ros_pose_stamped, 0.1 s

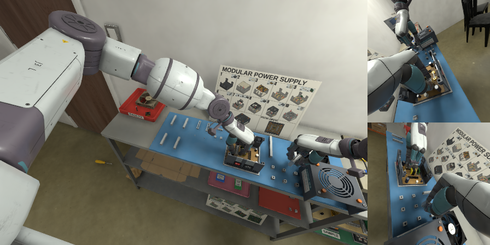R 555 -339 940, 0 1 -100, 70 71 0, 0, tips 22 45 153, 24 74 155, 9 56 78. L 555 -114 913, -5 -5 -100, 0 100 -5, 2, tips 21 -43 153, 24 -75 155, 9 -56 78. Base. Head 14 48. Camera 139 19 1518, 64 16 -75, 25 -97 0
right_pose: {position: {x: 0.5553, y: -0.3391, z: 0.9398}, orientation: {x: -0.378, y: -0.926, z: -0.003, w: 0.004}}
right_gripper: {position: 0.0000}
right_thumb: {thumb_x: 0.0220, thumb_y: 0.0448, thumb_z: 0.1533}
right_index: {index_x: 0.0238, index_y: 0.0745, index_z: 0.1548}
right_middle: {middle_x: 0.0090, middle_y: 0.0558, middle_z: 0.0780}
left_pose: {position: {x: 0.5552, y: -0.1141, z: 0.9132}, orientation: {x: 0.002, y: -0.999, z: 0.027, w: 0.025}}
left_gripper: {position: 0.0022}
left_thumb: {thumb_x: 0.0213, thumb_y: -0.0428, thumb_z: 0.1533}
left_index: {index_x: 0.0238, index_y: -0.0750, index_z: 0.1550}
left_middle: {middle_x: 0.0087, middle_y: -0.0558, middle_z: 0.0783}
base: {forward: 0.0000, left: 0.0000, turn_left: 0.000}
head: {pan: 0.250, tilt: 0.843}

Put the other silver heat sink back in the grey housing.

right_pose: {position: {x: 0.5553, y: -0.3393, z: 0.9398}, orientation: {x: -0.378, y: -0.926, z: -0.003, w: 0.003}}
right_thumb: {thumb_x: 0.0225, thumb_y: 0.0517, thumb_z: 0.1513}
right_index: {index_x: 0.0247, index_y: 0.0678, index_z: 0.1528}
left_pose: {position: {x: 0.5556, y: -0.1139, z: 0.9128}, orientation: {x: 0.002, y: -0.999, z: 0.027, w: 0.025}}
left_gripper: {position: 0.0031}
left_thumb: {thumb_x: 0.0213, thumb_y: -0.0421, thumb_z: 0.1534}
left_index: {index_x: 0.0237, index_y: -0.0756, index_z: 0.1551}
left_middle: {middle_x: 0.0087, middle_y: -0.0558, middle_z: 0.0782}
base: {forward: 0.0000, left: -0.0001, turn_left: 0.000}
